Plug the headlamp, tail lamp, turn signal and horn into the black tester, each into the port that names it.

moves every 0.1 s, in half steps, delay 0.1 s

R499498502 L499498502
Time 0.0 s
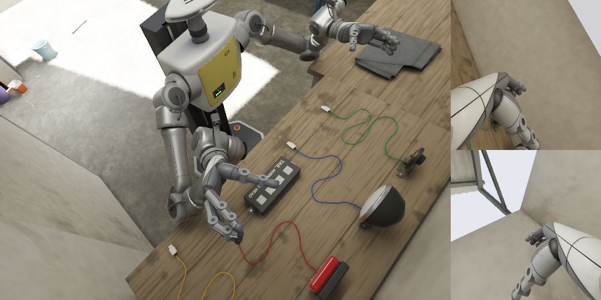C559 R498604276584483449446465423104t509490633i525612635m507613635r489613631e430699305 L593640406502484401401488500104t509510633i525388635m506387635r489387631e569716505

R499494502 L499494502
R497486501e502490501 L497486501e499488497
R496474502e499476502 L497474501e498476499
R496462502e499464502 L496462502e497464501
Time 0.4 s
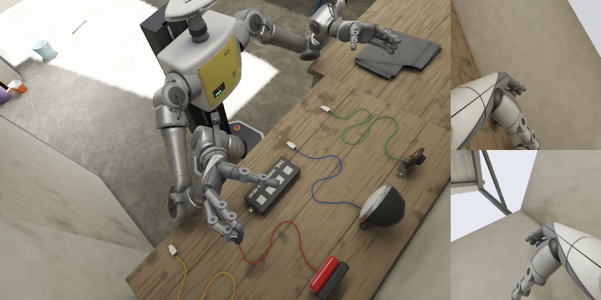C559 R498602276584483449446465423104t509490633i525612635m507613635r489613631e431698305 L593638406502484401401488500104t509510633i525388635m506387635r489387631e570715505

R498452503e503456499 L498452503e501456498
R499442502e507448497 L499442502e509446493
R499446502e505450499 L499446502e506450494
R497450501e503454499 L499450502e502454497
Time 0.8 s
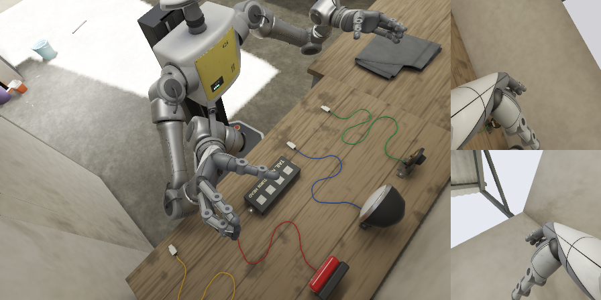C559 R498592276584483449446465423104t509490633i525612635m507613635r489613631e431688304 L593627406502484401401488500104t509510633i525388635m506387635r489387631e570706505

R496454502e502458501 L496454502e500456500
R498454503e502458501 L496454502e500456500
R498456503e502458501 L499456502e498458499
R499454502e502458501 L499454502e499458497
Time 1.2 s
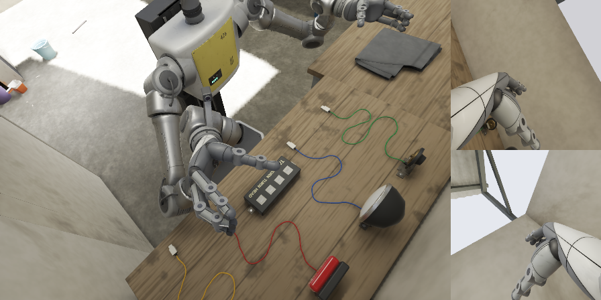C559 R498583276584483449446465423104t509490633i525612635m507613635r489613631e431679304 L593618406502484401401488500104t509510633i525388635m506387635r489387631e571696505

R499454502e502458501 L499456502e498458499
R497456501e499460502 L497456501e498460499
R496456502e499460502 L499456502e498458499
R496454502e502458501 L496454502e501456498
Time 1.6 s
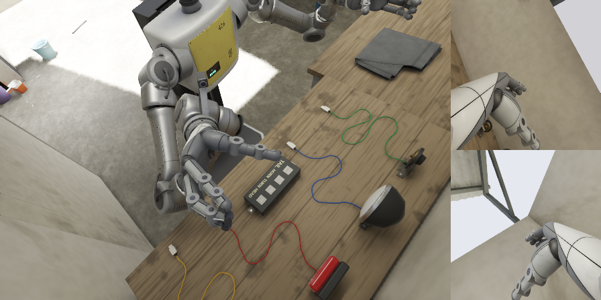C559 R498574276584483449446465423104t509490633i525612635m507613635r489613631e431669304 L593609406502484401401488500104t509510633i525388635m506387635r489387631e571687505

R498456503e502458501 L498456503e498458499
R499456502e502458501 L499456502e498460499
R499460502e498462503 L499460502e496462500
R497470501e495470504 L497470501e491470504
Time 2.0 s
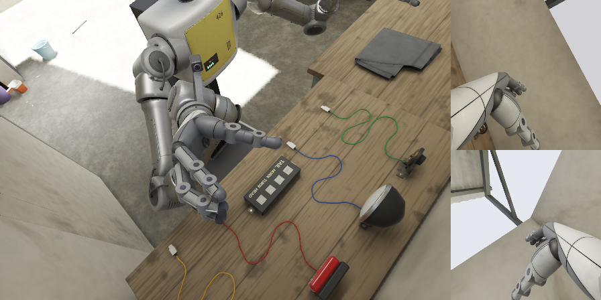C559 R498565276584483449446465423104t509490633i525612635m507613635r489613631e431660304 L593600406502484401401488500104t509510633i525388635m506387635r489387631e571678505

R496482502e497484505 L496482502e492484502
Re501496503 Le498496499
R499498502 L499498502
hold
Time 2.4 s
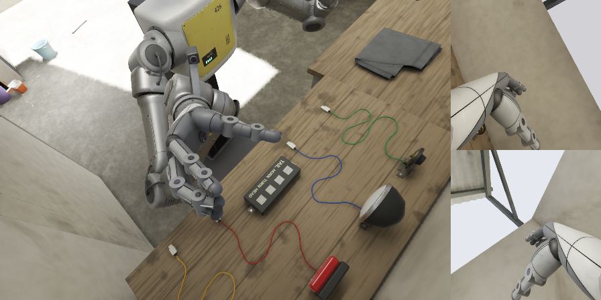C559 R498562276584483449446465423104t509490633i525612635m507613635r489613631e430656305 L592597407502484401401488500104t509510633i525388635m506387635r489387631e569674505

hold
hold
Rm500499500
Ri497500500m499484499r500491501
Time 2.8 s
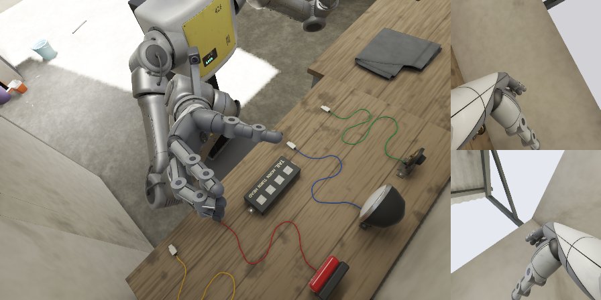C559 R498562276584483449446465423104t509490633i525612635m507613635r489613631e430656305 L593597406502484401401488500104t509510633i525388635m506387635r489387631e569674505

Ri494500500m498457486r499460495
Ri493500499m500442461r500435467
Ri495500499m501456450r500446446
Rm502481463r502476453
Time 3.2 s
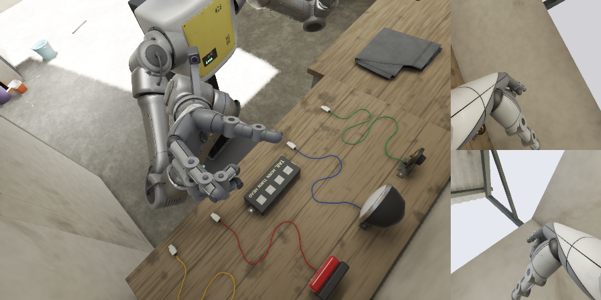C559 R498562276584483449446465423078t509490633i518612634m505556607r487554611e430656305 L593597406502484401401488500104t509510633i525388635m506387635r489387631e569674505

Rr501496477
Rm500499495r501500491
Rr500500495
Rm500500499
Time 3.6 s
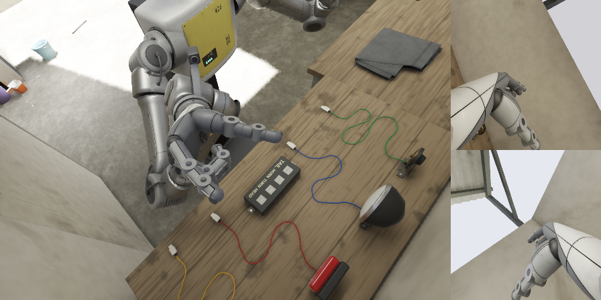C559 R498562276584483449446465423073t509490633i517612634m506547581r489543574e430656305 L593597406502484401401488500104t509510633i525388635m506387635r489387631e569674505

Rt500503501i499495502
R507500509497498501500t501506501i499490502
R517504518493494500500t502509501i500487501
R538514534489488498500t501510500i500489500e511524513
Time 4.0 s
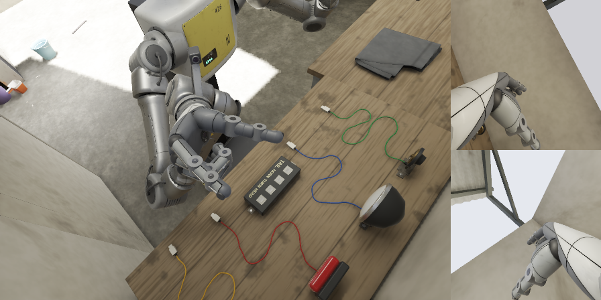C559 R499562277585482450447464423064t509495634i516604636m506547580r489543572e431656305 L593597406502484401401488500104t509510633i525388635m506387635r489387631e569674505

R557522548486480496500t501509499i500491499e514536520
R574534563480472498500t501509500i500491500e515550530
R585542572476468497500t501509500i500490500e512558538
R585550577471466501500t502510500i500495500e501558538
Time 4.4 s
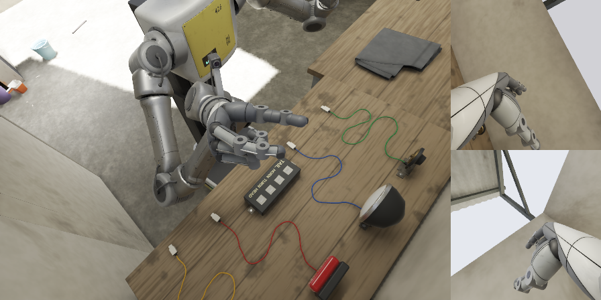C559 R512568288591476465458456420046t511507634i516591635m506547580r489543572e433663309 L593597406502484401401488500104t509510633i525388635m506387635r489387631e570674505

R582556577468464506500t502510500i500495500e487550534
R574564575465462512500t500507499i501490499r500500499e475542529
R570568575465462516500t499497500i500499500r501500500e474534524
R563572573464462518500t500498500i500501500e478530522
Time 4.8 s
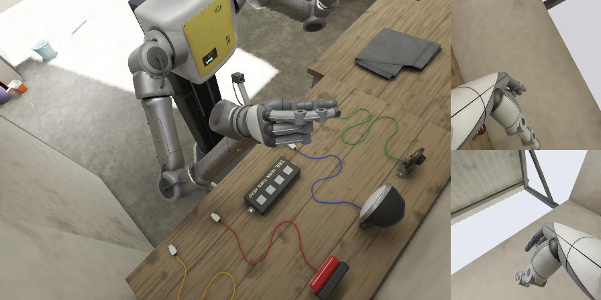C559 R530580305597477494480437425030t513518634i517581635m506547580r489543571e432673316 L593597407502484401401488500104t509510633i525388635m506387635r489387631e569674505

R560576571465460519500t500501500i500499500e481524519
R554582570467460520500t501521497i502479496m500500498r499501498e486520515
R549586569468460523500t500501500i500501500m500500501r499500500e488512509
R543590568468458525500t500498501i499506501m500500501
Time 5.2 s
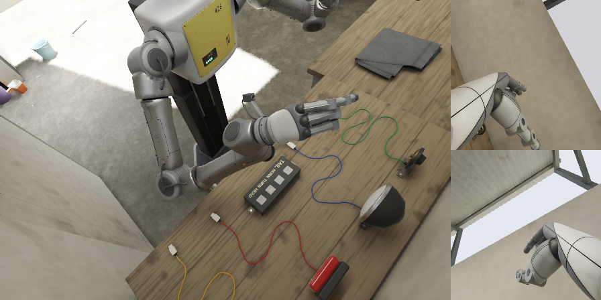C559 R542597321597492524508420441017t515526633i518571634m507547579r489544570e428679320 L593597406502484401401488500104t509510633i525388635m506387635r489387631e569674505

R538592565470458526500t499492501i499512502
R531596561471460529500
R526596558471460532500
R518598555470460534500e492442455
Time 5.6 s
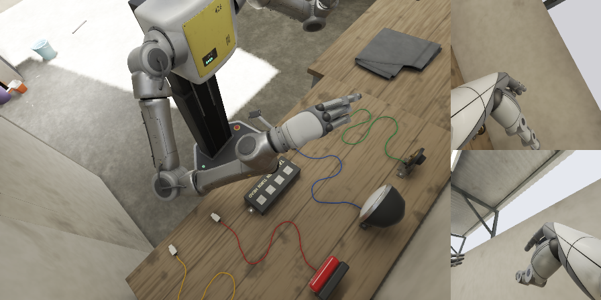C559 R550618336585517549538414465031t513518634i517584636m507547580r489543571e425677318 L593597407502484401401488500104t509510633i525388635m506387635r489387631e569674505

R514598550471460536500e502436454
R509600547472460539500
R504602544472462542500
R497604540474462543500
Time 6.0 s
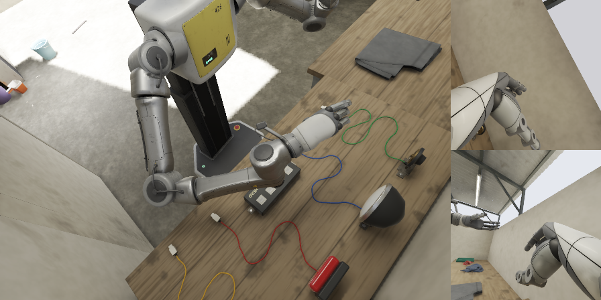C559 R552640347561547564564423496031t513518634i517584636m507547580r489543571e425665310 L593597406502484401401488500104t509510633i525388635m506387635r489387631e569674505

R493604535475462546500
R488606532477464547500e552436475
R485606528477466547500e559446484
R478604524478466548500e566454491
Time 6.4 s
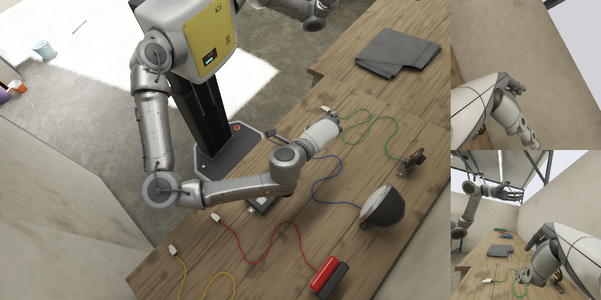C559 R549664354524572565582449526031t513518634i517584636m507547580r489543571e432651303 L593597406502484401401488500104t509510633i525388635m506387635r489387631e569674505

R473602518479466550500e572460497
R470596510483470548500
R471590506487474541500
R475576503489480533500
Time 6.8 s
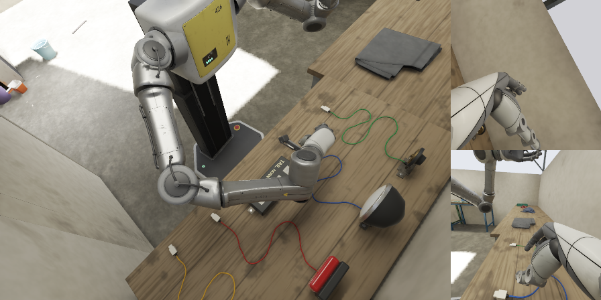C559 R542686357484581557585482550031t513518634i517584636m507547580r489543571e445644302 L593597406502484401401488500104t509510633i525388635m506387635r489387631e569674505

R478562501492484525500
R484542500494488517500
R488526500497494510500
R495512501498498503500
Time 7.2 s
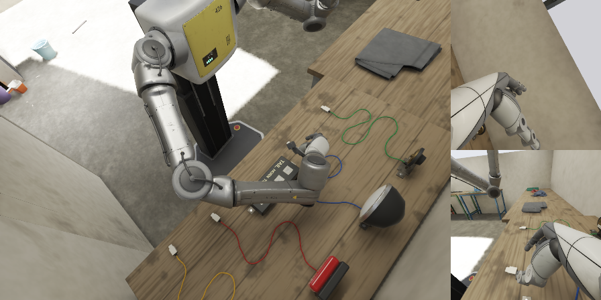C559 R538698357464579550581499559031t513518634i517584636m507547580r489543571e453645305 L593597407502484401401488500104t509510633i525388635m506387635r489387631e569674505

hold
hold
R498498499
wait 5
R496498502
R495496501
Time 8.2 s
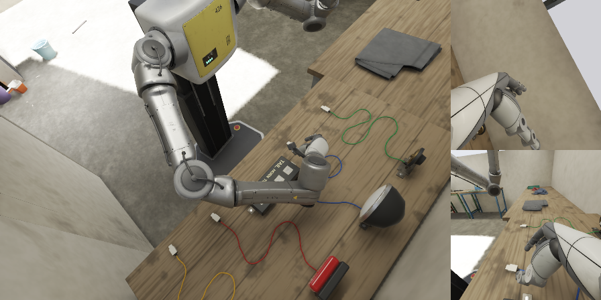C559 R538699357464579550580500560031t513518634i517584636m507547580r489543571e454645305 L593597407502484401401488500104t509510633i525388635m506387635r489387631e569674505

hold
R497498501
hold
hold
R497502501
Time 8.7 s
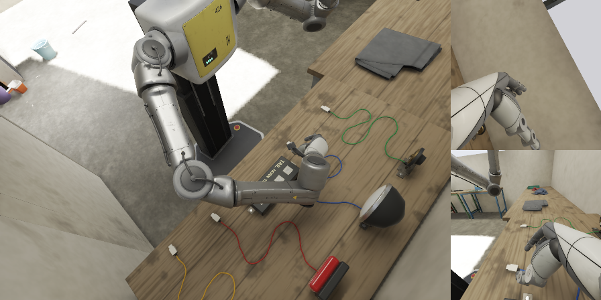C559 R537699357464579550580500560031t513518634i517584636m507547580r489543571e454645305 L593597407502484401401488500104t509510633i525388635m506387635r489387631e569674505

R498510499
R497520498
R497530498
R497528498
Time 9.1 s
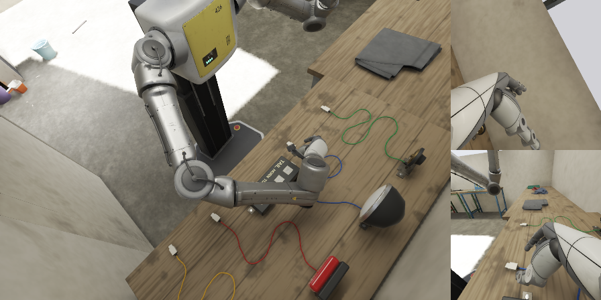C559 R537702357463579550580500560031t513518634i517584636m507547580r489543571e454646305 L593597407502484401401488500104t509510633i525388635m506387635r489387631e569674505

R498520499
R498508499
hold
hold
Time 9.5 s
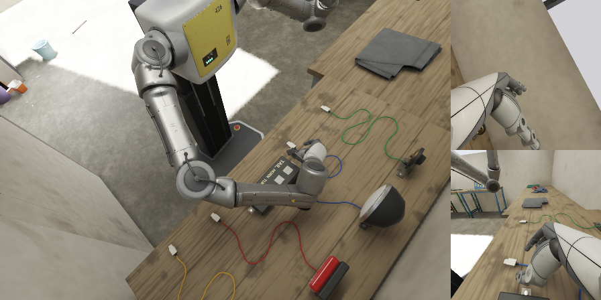C559 R537706356463579550580500560031t513518634i517584636m507547580r489543571e454648306 L593597407502484401401488500104t509510633i525388635m506387635r489387631e569674505

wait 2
R494504513t501503500i500497499
R488512528t501506500i500494499
R482524541499500502500i500495500
R482532545i500497500
